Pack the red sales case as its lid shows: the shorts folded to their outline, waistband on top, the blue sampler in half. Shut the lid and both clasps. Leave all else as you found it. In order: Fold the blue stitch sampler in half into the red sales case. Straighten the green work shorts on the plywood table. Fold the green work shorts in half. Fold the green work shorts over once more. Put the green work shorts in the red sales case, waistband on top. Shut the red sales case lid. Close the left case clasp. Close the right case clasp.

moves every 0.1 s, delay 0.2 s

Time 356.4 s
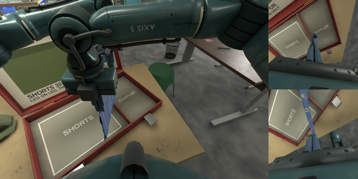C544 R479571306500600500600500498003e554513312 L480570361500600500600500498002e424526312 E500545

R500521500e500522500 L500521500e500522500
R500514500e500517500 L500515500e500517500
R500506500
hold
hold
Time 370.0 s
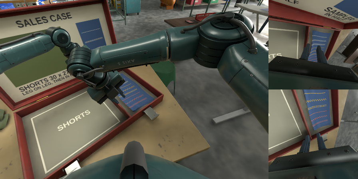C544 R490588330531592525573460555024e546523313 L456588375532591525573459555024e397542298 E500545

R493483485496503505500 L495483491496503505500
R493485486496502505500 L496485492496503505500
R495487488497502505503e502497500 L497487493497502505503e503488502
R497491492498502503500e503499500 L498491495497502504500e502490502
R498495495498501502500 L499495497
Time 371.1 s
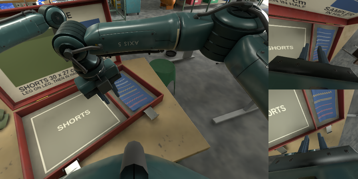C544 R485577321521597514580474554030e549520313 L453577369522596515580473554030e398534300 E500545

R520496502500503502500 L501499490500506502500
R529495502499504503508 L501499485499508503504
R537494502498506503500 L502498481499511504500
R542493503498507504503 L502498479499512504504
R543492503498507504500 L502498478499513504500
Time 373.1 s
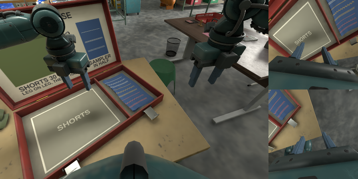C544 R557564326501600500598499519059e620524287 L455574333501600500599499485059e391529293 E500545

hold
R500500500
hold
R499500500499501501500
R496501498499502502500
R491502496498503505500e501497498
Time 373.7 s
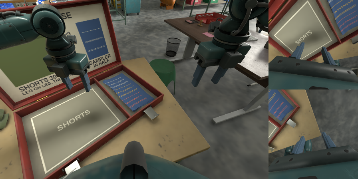C544 R560563326500600501599500517059e621524286 L455574331500600500598501483059e391529293 E500545

R486503494497505507500
R482502493496508510500
R477503490493511512500e501501499
R473501488491513514500e502500498
R469498486489515516500e502501498
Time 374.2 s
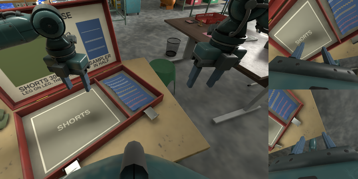C544 R554564324490599496599511509059e622524285 L455574331500600500598500483059e391529293 E500545

R465495485487518518500e503503497
R462492485483522520500e503504497
R460487486480524521500e504504496
R460481487476526521500e503501496
R460475490471529521500e503501496
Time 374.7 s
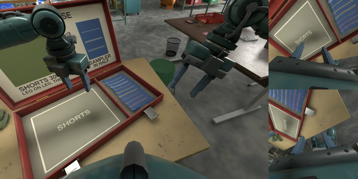C544 R537563316457589483589538473059e622525284 L455574331500600500598500483059e391529293 E500545

R462470495466531521500e504504496
R465466502461533522500e504506496
R470464511456534521500e505505495
R476464520452535521500e505503494
R484466530448535521500e503502495
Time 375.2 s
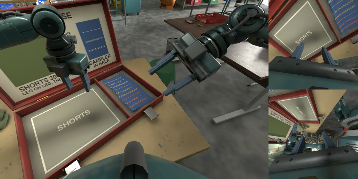C544 R516549313417551478541529414059e624527283 L455574331500600500598500483059e391529293 E500545

R493471539444535521500
R502480546442534521500
R510482551450532521500e503503496
R517481554462531519500e503498496
R523484553468531516500e502494496
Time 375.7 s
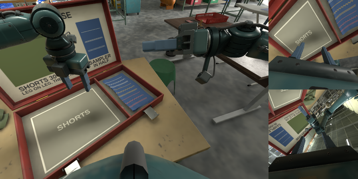C544 R509533330401508512486441421059e626528280 L455573331500600500598500483059e391529293 E500545

R528492550469530515500e501495497
R531502548465530515500e501497499
R533512544460530518500e498499503
R532523537456530520500e496500506
R532529529456530521500e495500507
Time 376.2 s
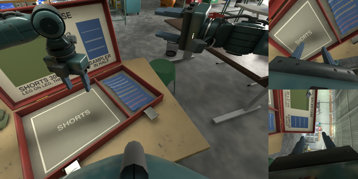C544 R522528357422504562484402487059e626526279 L455574331500600500598500483059e391529293 E500545

R531534518457530520500e495500507
R530537507459530518500e496501506
R528539498460530517500e496502506
R525538489462530515500e495502507
R521535482464529512500
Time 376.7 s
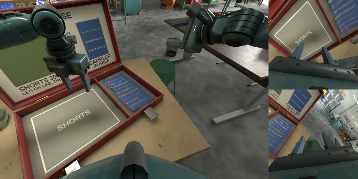C544 R539544370455541579533425558059e624526282 L455574331500600500598500483059e391529293 E500545

R519531476466527509500
R517527471469525507500
R515523468471524504500e497503505
R513519467473522502500
R511515468475519501500
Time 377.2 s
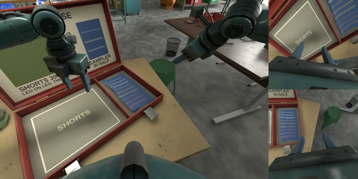C544 R550562359479580556577478560059e623526284 L455574331500600500598500483059e391529293 E500545

R510509469478517500500
R509506471481515498500e497502504
R508504473483513497500e497502504
R507502477485511497500e497502504
R505500481488509497500
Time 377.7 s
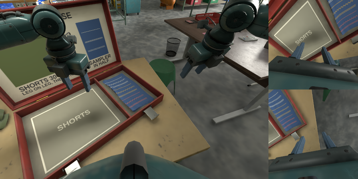C544 R556568342492597522594500534059e621527287 L455574331500600500598500483059e391529293 E500545

R504500484491507497500
R504500488493505498500
R503499492495503499500
R502500496
hold
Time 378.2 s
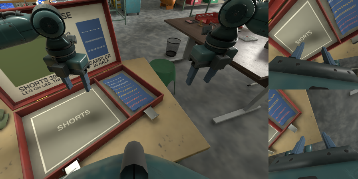C544 R559569332499600502598500519059e620527288 L455574331500600500598500483059e391529293 E500545

R500500500
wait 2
R500498500 L500498500
R500493500e499495501 L500493500e500494500
R500485500e499487501 L500484500e500487500
R500478500e499481501 L500478500e500481500
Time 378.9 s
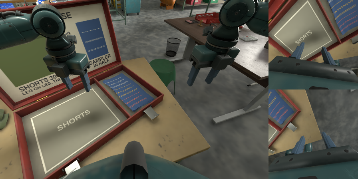C544 R560568331500600500598500518059e620527288 L455573331500600500598500483059e391529293 E500545

R500477500e499480501 L500478500e500480500
R500480500e499480501 L500480500e500480500
R500485500e500481500 L500485500e499482500
R500493500e500488500 L500493500e498489499
hold
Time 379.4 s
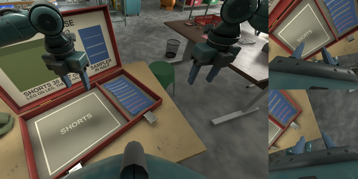C544 R560567331500600500598500518059e620527288 L454572331500600500598500483059e391528293 E500545

L500500500
hold
hold
hold
B499503502
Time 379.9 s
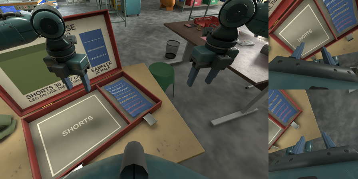C544 R560569331500600500598500518059e620528288 L454574331500600500598500483059e391529293 E500545

B497507506
B496512510
B494517514
B492521517
B490525521
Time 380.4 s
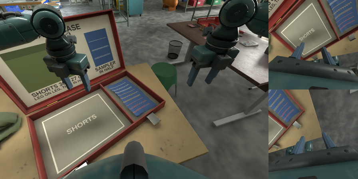C544 R560569331500600500598500518059e621528288 L454574331499600500598501483059e392529294 E500545

B489528524
B488531527
B488534528
B487536530
B486537531
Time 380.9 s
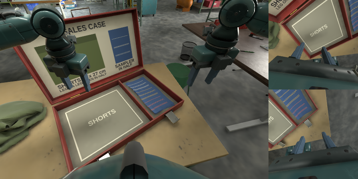C544 R560569331500600500598500518059e622528287 L454574331499600500598501483059e393529295 E500545

B485537532
B485537532
B486536531
B487535529
B488533527
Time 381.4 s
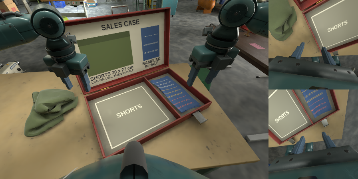C544 R560569331500600500598500518059e623528287 L455574331500600500598500483059e394529295 E500545

B488530526
B489527523
B491523520
B493519516
B495514512
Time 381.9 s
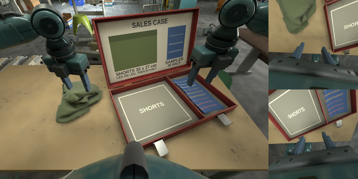C544 R560569331500600500598500518059e620528288 L455574331500600500598500483059e391529293 E500545

B497510508
B498505505
B499503502
B500504500
B501507499
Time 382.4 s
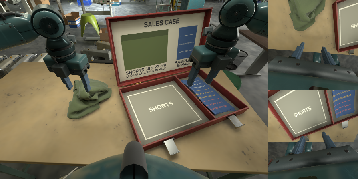C544 R560569331500600500598500518059e620528288 L455574331500600500598500483059e391529293 E500545

B501511500
B502515500
B502519500
B502523500
B502526500
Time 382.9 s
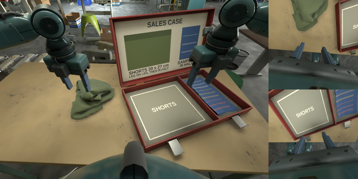C544 R560569331500600500598500518059e621528288 L454574331499600500598501483059e392529293 E500545

B502528500
B503530500
B503532500
B503535500
B503536500
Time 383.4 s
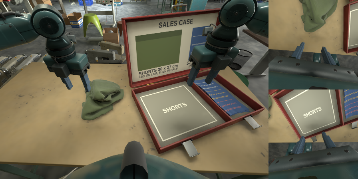C544 R560569331500600500598500518059e622528288 L454574331499600500598501483059e393529293 E500545

B503538500
B503538500
B504539500
B504539500
B503539500
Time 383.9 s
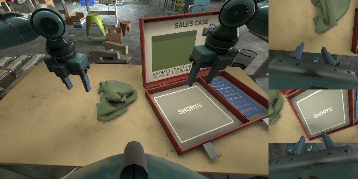C544 R560569331500600500598500518059e622528288 L455574331500600500598500483059e393529293 E500545

B503539501
B503538501
B503536500
B503534500
B503532500
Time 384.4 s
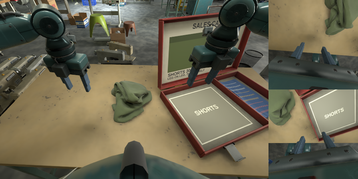C544 R560569331500600500598500518059e622528288 L455574331500600500598500483059e393529293 E500545

B503530500
B503528500
B502525500
B502522500
B502518500
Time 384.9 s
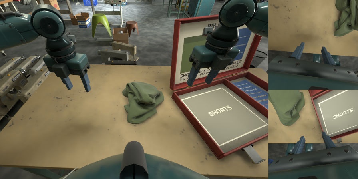C544 R560569331500600500598500518059e621528288 L455574331500600500598500483059e392529293 E500545

B501515500
B501511500
B501507500
hold
hold
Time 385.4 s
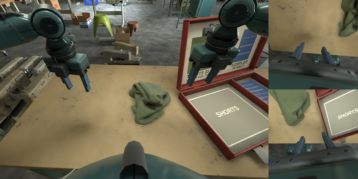C544 R560569331500600500598500518059e621528288 L455574331500600500598500483059e392529293 E500545

hold
hold
hold
L503502501501502500500
L506505502501504499500
L511511504502507498500
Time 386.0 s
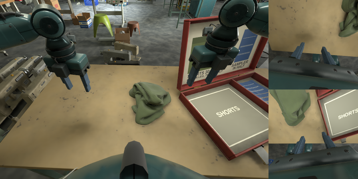C544 R560569331500600500598500518059e620528288 L455574331500600500598500482059e391529293 E500545

L516515506504510497503
L522519507505514496500
L524521508505516496500
L525523509505516496500
L525523509505516496500
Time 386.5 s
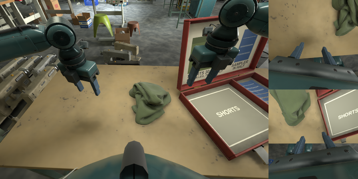C544 R560569331500600500598500518059e620528288 L463581334505600506593497465062e393532296 E500545

L525522508506516496500
L525521508506516496500
L525522508505516495500
L525522508505516495500e511512507
L525522508506515496500e511510507
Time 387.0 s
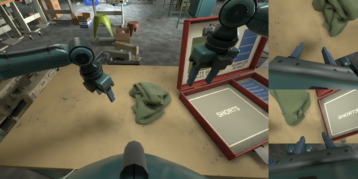C544 R560569331500600500598500518059e620528288 L476593339515598512578496438062e399540300 E500545

L525522508506515496503
L525522508506516496500
L525521508505516496500
L523519507505514496500
L519516506504512496500
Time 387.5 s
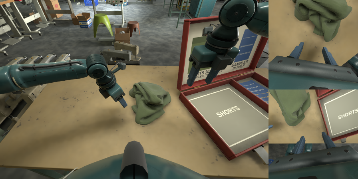C544 R560569331500600500598500518059e620528288 L489604343526595515559497419065e406546304 E500545

L513512504503509497500
L509507502502505498500
L504503501
hold
L500500500500500500500
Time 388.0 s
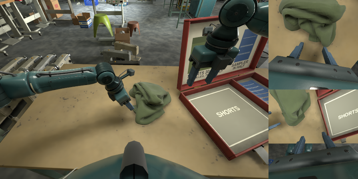C544 R560569331500600500598500518059e620528288 L498612345534593515542500409065e411552306 E500545

hold
L500501500500500500497
L501504502
L503508503501500500495
L505512505501501499500
L506516506501501498495
L506518507
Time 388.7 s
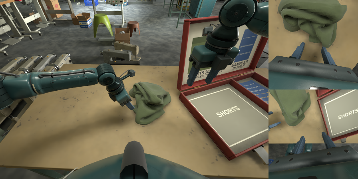C544 R560569331500600500598500518059e620528288 L499614346534593516542500409057e412553306 E500545

L507518506501500499500
L507518505
L506518504e509506502
L506515502
L505510502
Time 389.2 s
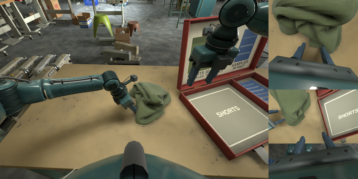C544 R560569331500600500598500518059e620528288 L502623349537592517541501409052e416559307 E500545

hold
hold
hold
L500501500
hold
